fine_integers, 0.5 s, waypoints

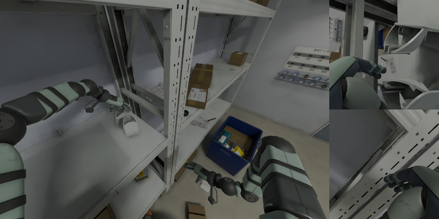R 382 -190 850, 25 35 -90, 76 51 40, 81, tips 13 -10 103, 18 89 104, 3 90 105, -11 90 102. L 651 197 1144, 34 11 -94, -6 99 10, 80, tips 13 7 104, 20 -86 105, 5 -86 105, -8 -34 56. Base. Head -6 39. Camera 140 -10 1547, 77 -8 -63, -10 -99 0
38213,-19026,85028,13716,26772,6700,8060,1253,-1035,10329,1775,8898,10427,330,8962,10528,-1055,8990,10218,65078,19651,114361,-619,27914,1481,8012,1271,703,10433,1967,-8554,10548,538,-8586,10480,-846,-3419,5575,0,0,0,-1046,6815

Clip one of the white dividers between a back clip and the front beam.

38209,-19023,85034,13708,26771,6705,8060,1251,-1032,10330,1776,8896,10428,329,8961,10529,-1056,8988,10219,65893,19927,112182,-617,27881,1486,8009,1273,680,10463,1963,-8516,10521,543,-8648,10534,-846,-3441,5490,-22,12,3,-1030,6813
